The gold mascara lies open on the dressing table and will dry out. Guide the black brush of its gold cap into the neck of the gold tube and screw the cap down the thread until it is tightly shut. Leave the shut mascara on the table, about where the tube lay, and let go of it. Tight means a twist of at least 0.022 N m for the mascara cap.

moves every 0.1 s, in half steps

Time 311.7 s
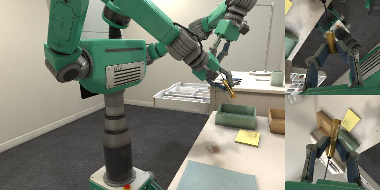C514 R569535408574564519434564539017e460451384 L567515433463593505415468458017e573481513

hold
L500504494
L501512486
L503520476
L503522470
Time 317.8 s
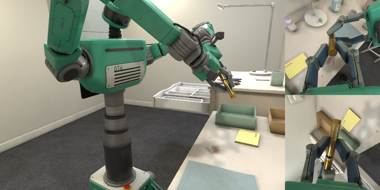C514 R569536408574564519434564539017e460452383 L568527421513561422411473464017e585482544

L499498501512552433500
L499498501513560421500
L497498500515564414500
L497498500515566414500
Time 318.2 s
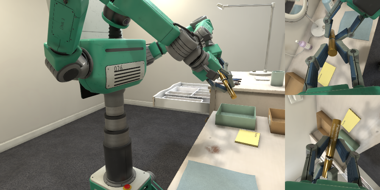C514 R569535408574564518434565539017e460452383 L569527421513561422403525503017e582474544

L499498501515566414500
L499498501515566414500e475462490
L497498503515566414500
L497498500515566414500
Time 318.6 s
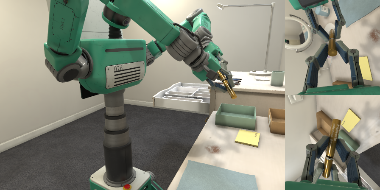C514 R569536408574564518434565539017e460452383 L569527421513561422447571546017e576465542

R497496503501502499500 L497496500515566414500
L497498500515566414500
L497498500515566414500
L496498501515566414500
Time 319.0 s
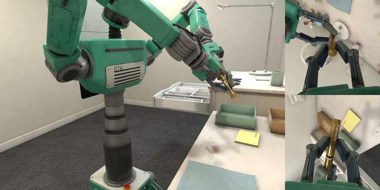C514 R569535408575564518435565539017e459454381 L569527421513561422521575563017e566454539

R496498504 L497498503513566416500
L496498501513566416500
L499500501515566414500
L499498501515566414500
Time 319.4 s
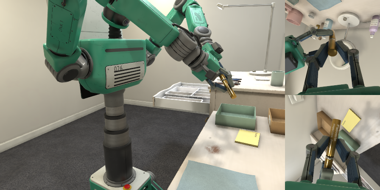C514 R569535408575564518435565539017e459454381 L569527421513561422577543547017e557447534

R498498504 L499498501515566417500
L499498501515566417500
L499498501515566414500
L497498503515566414500
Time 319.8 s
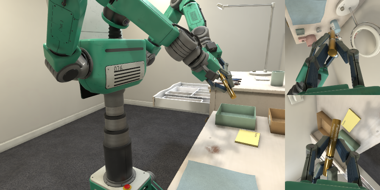C514 R569535408575564518435565540017e459454381 L569527421513561422599484504017e552444532

L497498503515566417500
L499498501516566419500
L499498501515566417500
L499498501515566417500
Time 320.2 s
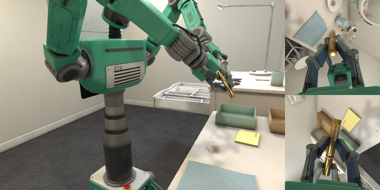C514 R569535408575564518435564540017e459454381 L569527421514561422555430455017e550443530

L499498501515566417500
L499496501516566416500
L499496501516564416500
L499496501516564416500
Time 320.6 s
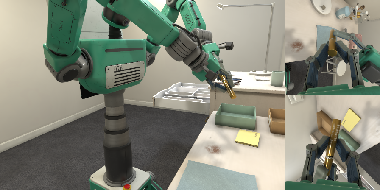C514 R569535408575564519435565540017e459454381 L568527421514561422481424438017e547441529

L499498501515566417500
L499498501515566417500
L499498501516566416500
L499496501515564417500e492500488
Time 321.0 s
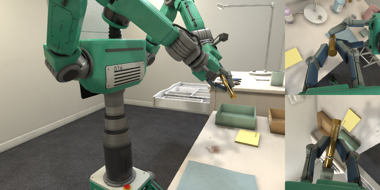C514 R569535408575564518435565540017e459454381 L569527421513561422425455452017e543440527

L499496501512556430500
L499498501510544445500e487498485
R498502504499498501500 L499498501506526468500
hold
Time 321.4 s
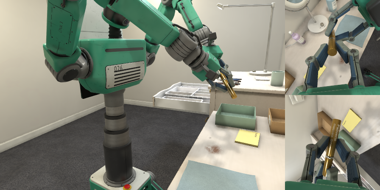C514 R569535408575563518435565540017e459455379 L569527420513561422402499482017e540439525

R497500505
hold
R497500505500498503500 L500498503499502499523
Re509490519
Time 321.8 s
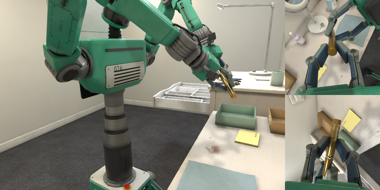C514 R569535408575564519435565540017e460453382 L568527420513561422401501484017e540439525

Re507500505
Re507502502
Re506502500
Re506504500
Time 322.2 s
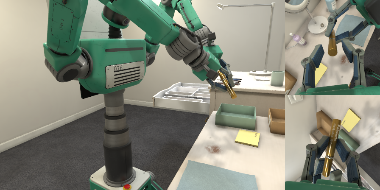C514 R569535408574564519434564539017e460453382 L569527420513561422401502485040e540439524

Re506504500 L497494505
Re506504500 L493480522
R497502505500502500500e504508496 L489460542
R495512510501506501500e504524478 L487438560
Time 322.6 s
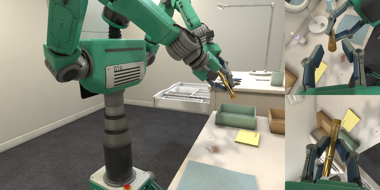C514 R569535408574564519434564539017e460453382 L568524424513561422401502485040e539437530

R494522511503510503500e508538464 L485424570
R494526508507518507500e511534474 L486416571
R494526508512528513500e519520494 L486418569e562522632
R492524509513532518500 L488430559e567536614
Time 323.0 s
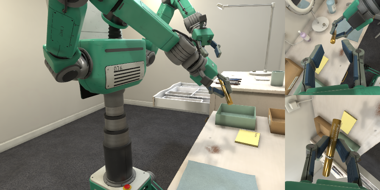C514 R568541409572568513437558551017e461459377 L564508438513561422401502485040e545435555

R494522511513532518500 L495448545e558536580
R493526507512532516500 L496472525e537526539
R494528505512534516500 Le519514512
R491526505513534518500
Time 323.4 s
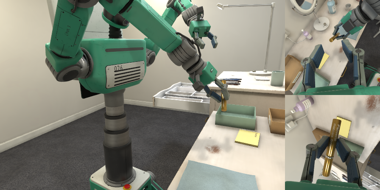C514 R567547411566575503445546570017e466459380 L564501444513561422401502485040e552440566

R490524507513532518500
R490522507513532515500
R491524508513532515500
R491524508513532518500e528516510
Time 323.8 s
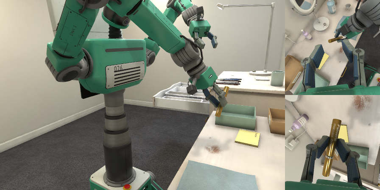C514 R566551412557582497456534583017e471460384 L564501444513561422401502485040e552440566

R491526508513532518500e528520507
R491526505513534518500
R490524507512532516500
R491524508512532516500
